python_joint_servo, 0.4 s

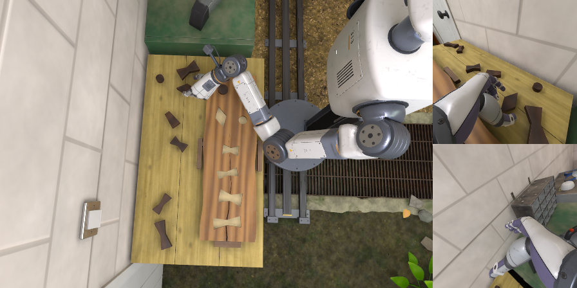R joints 56 46 -29 138 21 -110 126, 537 -251 1280, 82 35 -45, 40 -92 1, 96, tips 15 -12 123, 21 106 124, 4 106 125, -13 107 122, -28 104 102. L joints 33 -1 -54 88 -21 -92 119, 598 -40 917, 49 -33 -81, -54 -84 1, 40, tips 15 -9 124, 15 -84 125, 6 -44 74, -10 -40 66, -21 -39 60. Torso joints 764. Base. Camera 492 375 1974, 0 -17 -98, -100 -3 1
right.servo_j([0.982, 0.808, -0.498, 2.407, 0.371, -1.928, 2.205])
right.gripper.move(0.096)
right.move_thumb(0.015, -0.012, 0.123)
right.move_index(0.021, 0.106, 0.124)
right.move_middle(0.004, 0.106, 0.125)
right.move_ring(-0.013, 0.107, 0.122)
right.move_little(-0.028, 0.104, 0.102)
left.servo_j([0.575, -0.020, -0.946, 1.541, -0.368, -1.607, 2.080])
left.gripper.move(0.040)
left.move_thumb(0.015, -0.009, 0.124)
left.move_index(0.015, -0.084, 0.125)
left.move_middle(0.006, -0.044, 0.074)
left.move_ring(-0.010, -0.040, 0.066)
left.move_little(-0.021, -0.039, 0.060)
torso.move(0.764)
base.move(0.000, 0.000, 0.000)

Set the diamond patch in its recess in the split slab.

right.servo_j([0.981, 0.810, -0.495, 2.408, 0.373, -1.927, 2.204])
left.servo_j([0.631, -0.026, -0.994, 1.426, -0.329, -1.590, 2.170])
left.move_index(0.014, -0.085, 0.125)
left.move_ring(-0.010, -0.040, 0.065)
